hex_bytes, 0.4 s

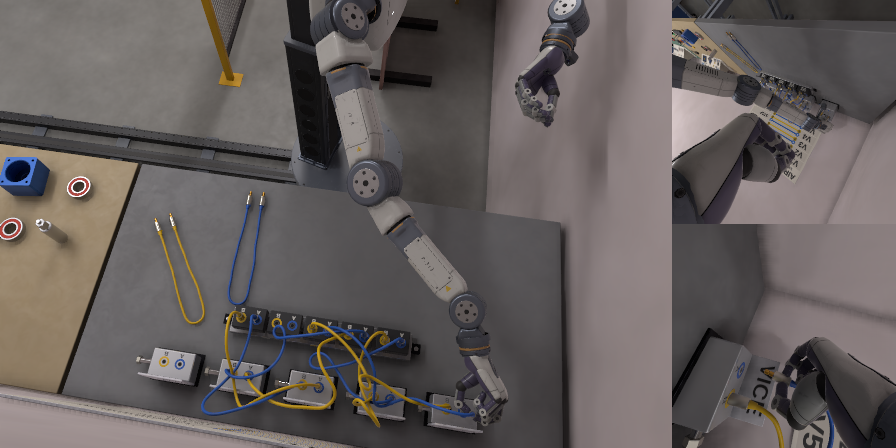R 255 1073 23, -46 44 -77, 84 -8 -54, 1, tips 19 34 106, 19 57 107, 7 45 62, -10 43 56, -22 42 51. L 417 853 584, 14 -4 -99, 85 -50 14, 0, tips 14 -47 122, 22 -51 126, 4 -49 125, -13 -51 122, -28 -53 109. Base. Camera 1184, -1 92 38, 100 1 0

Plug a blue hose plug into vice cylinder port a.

8437C2809849759751FFF800800800800800800800800800800800800800800800800800800800800800FE8800800800800800800800800800800800800800800800800800800
